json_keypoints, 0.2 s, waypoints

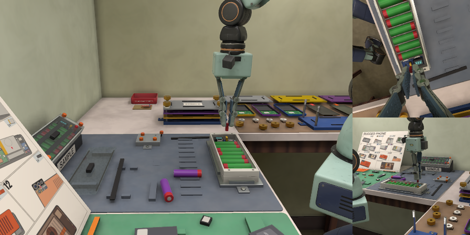R 363 49 910, 1 1 -100, 77 64 1, 8. Base. Camera -9 705 1146, 62 -72 -30, -76 -65 0
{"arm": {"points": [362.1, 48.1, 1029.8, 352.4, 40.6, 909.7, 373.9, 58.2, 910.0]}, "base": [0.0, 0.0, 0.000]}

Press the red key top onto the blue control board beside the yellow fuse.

{"arm": {"points": [353.6, 38.1, 1017.8, 346.1, 32.3, 897.8, 361.1, 45.4, 897.9]}, "base": [-0.1, 0.1, 0.000]}
